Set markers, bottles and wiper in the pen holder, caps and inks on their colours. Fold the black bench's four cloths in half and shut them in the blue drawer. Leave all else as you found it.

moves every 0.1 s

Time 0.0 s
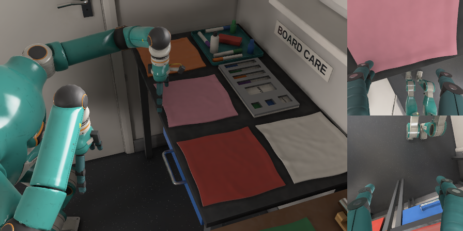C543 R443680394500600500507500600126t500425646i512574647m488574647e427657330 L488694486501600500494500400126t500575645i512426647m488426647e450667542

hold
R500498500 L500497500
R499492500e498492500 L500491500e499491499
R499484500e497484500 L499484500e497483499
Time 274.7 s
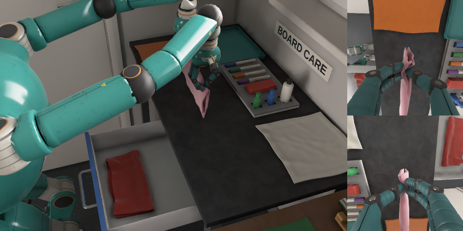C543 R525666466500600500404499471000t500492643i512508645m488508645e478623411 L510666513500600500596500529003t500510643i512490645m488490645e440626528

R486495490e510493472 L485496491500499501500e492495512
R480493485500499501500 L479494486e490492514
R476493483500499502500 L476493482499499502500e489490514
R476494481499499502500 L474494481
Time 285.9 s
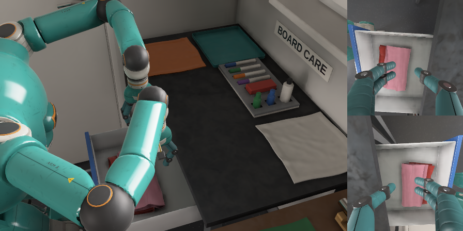C543 R489686400499600500405499469039t500471646i512528647m488528647e472628328 L474686447500600500595500531040t500529646i512472647m488473647e445624516

L500498500
hold
hold
L502500506t500502500i500498500m500498500
L504499514t500503500i500497500m500496500
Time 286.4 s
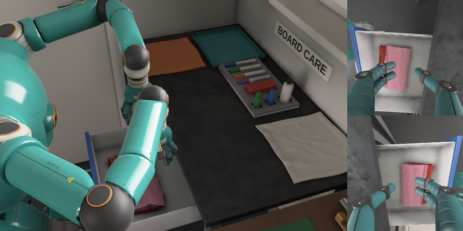C543 R489686400499600500405499470039t500471646i512528647m488528647e472628328 L474686448500600500595500531040t500529646i512472647m488472647e445624517

L505498520t500504500i500496500m500496500
L506497523
L506496524t500505500i500495500m500495500
L507497525t500503500i500497500m500497500
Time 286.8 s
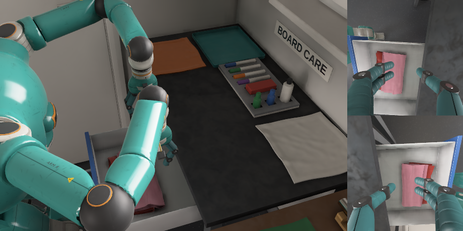C543 R489686400499600500405499470039t500471646i512528647m488528647e472628328 L476685458500600500595500531048t500533646i512468647m488468647e441624524

L507497524t500506500i500494500m500494500
L507497524t500503500i500497500m500497500
L506497524t500506500i500494500m500494500
L506497525t500503500i500496500m500497500
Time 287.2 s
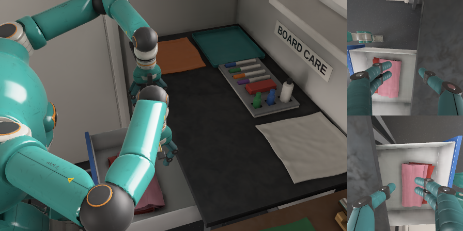C543 R489686400499600500405499470039t500471646i512528647m488528647e472628328 L479683468500600500595500531058t500538646i512463647m488463647e437624530

L507497525t500506500i500493500m500494500
L507497524t500503500i500496500m500496500
L507497524t500506500i500494500m500493500
L507497525i500497500m500496500
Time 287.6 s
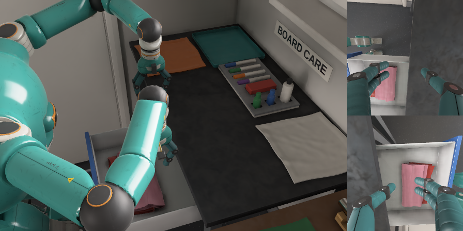C543 R489686400499600500405499470039t500471646i512528647m488528647e472628328 L482682479500600500595500531069t500543646i512457647m488458647e433624536

L507497525t500507500i500494500m500494500
L507497524t500504500
L507498524t500506500i500493500m500494500
L507498524i500496500
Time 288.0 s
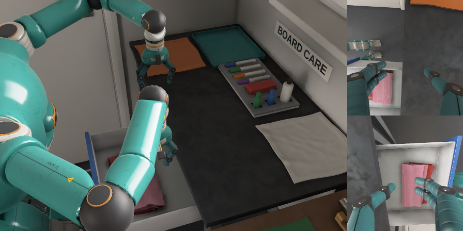C543 R489686400499600500405499470039t500471646i512528647m488528647e472628328 L485681491500600500595500531081t500549646i512452647m488452647e429624541

L506498524t500506500i500494500m500494500
L506499524t500503500i500497500m500496500
L507501525t500506500i500494500m500494500
L508502527t500503500i500497500m500497500
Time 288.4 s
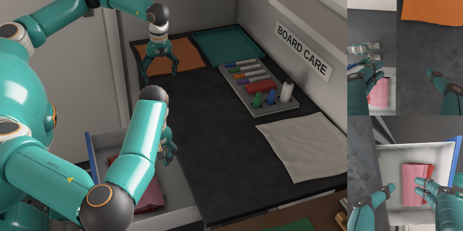C543 R489686400499600500405499470039t500471646i512528647m488528647e472628328 L487680502499600500595500531092t500555646i512446647m488446647e426625544

L508503527t500506500i500494500m500494500e493500506
L508504527t500503499i500497499m500497499e494499505
L509504527t500506499i500494499m500494499
L508505527t500503500i500497500m500497500
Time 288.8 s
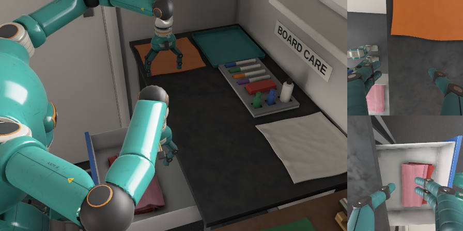C543 R489686400499600500405499470039t500471646i512528647m488528647e472628328 L491682514499600500595501531102t500560646i512441647m488441646e424625546

L508505527500500499500t500506500i500493500m500493500
L508505528t500501500i500498500m500498500
L508504527t500506500i500494500m500494500
L508504526t500503500i500498500m500498500
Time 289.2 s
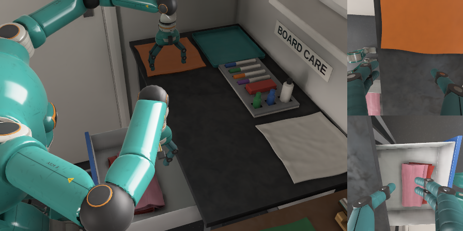C543 R489686400499600500405499470039t500471646i512528647m488528647e472628328 L494684526500600500595500531112t500565646i512436647m488436646e422627548

L508505527t500507500i500493500m500493500
L508505527t500502500i500498500m500498500
L508504524t500506500i500494500m500494500
L507503522t500502500i500498500m500498500
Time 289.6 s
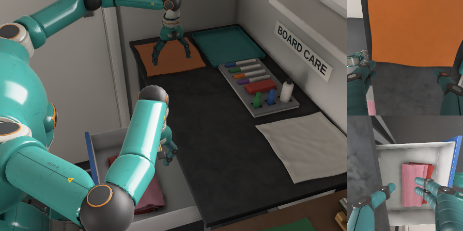C543 R489686400499600500405499470039t500471646i512528647m488528647e472628328 L497686538500600500595500531124t500571646i512430647m488430646e423629547

L505503517t500504500i500496500m500496500
L503503511
L502501505t500502500
L501500502
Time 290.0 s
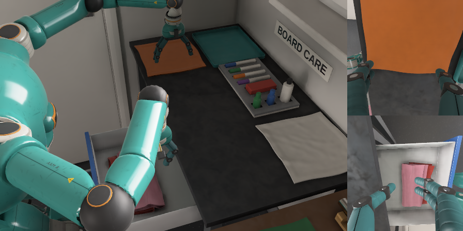C543 R489686400499600500405499470039t500471646i512528647m488528647e472628328 L499687543500600500595500531126t500575645i512426647m488426646e424630547

hold
hold
L500508500
L501517499
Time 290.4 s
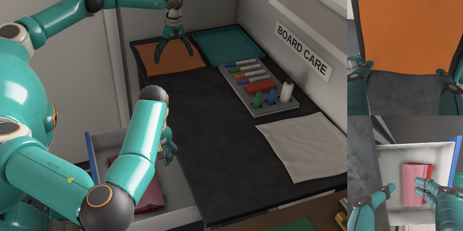C543 R489686400499600500405499470039t500471646i512528647m488528647e472628328 L499689543500600500595500531126t500575645i512426647m488426646e424630547

L501520498
L502518499
L501514500
L501508499
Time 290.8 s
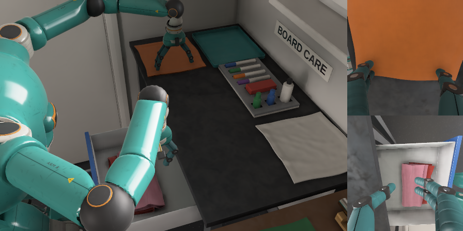C543 R489686400499600500405499470039t500471646i512528647m488528647e472628328 L499696543500600501595500531126t500575645i512426647m488426646e425634547

L500505499
L500505500
L500504500
L500503500
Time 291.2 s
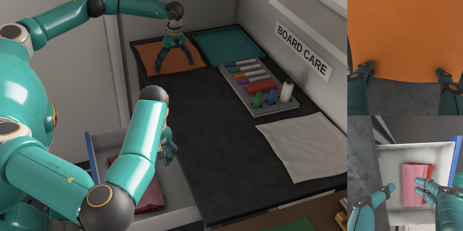C543 R489686400499600500405499470039t500471646i512528647m488528647e472628328 L500698543500600501595500531126t500575645i512426647m488426646e425635547

L500502500
hold
hold
L501501496
L502501491
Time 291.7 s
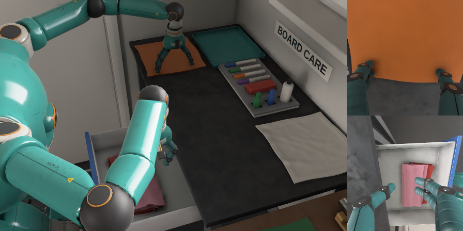C543 R489686400499600500405499470039t500471646i512528647m488528647e472628328 L500699542500600501595500531126t500575645i512426647m488426646e425635547

L504501485
R500500500 L505501483
L505501482
L505501482
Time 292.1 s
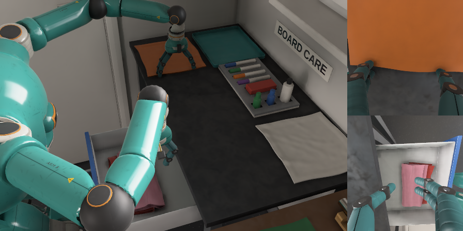C543 R489686400499600500405499470039t500471646i512528647m488528647e472628328 L502699534500600501595500531126t500575645i512426647m488426646e427635544

L505501482
L505501483
L505500483
L504499483
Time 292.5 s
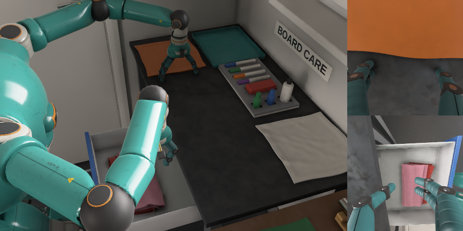C543 R489686400499600500405499470039t500471646i512528647m488528647e472628328 L504699527500600501595500531126t500575645i512426647m488426646e431636541

L504499483
L505500484
L505500484
L504500486
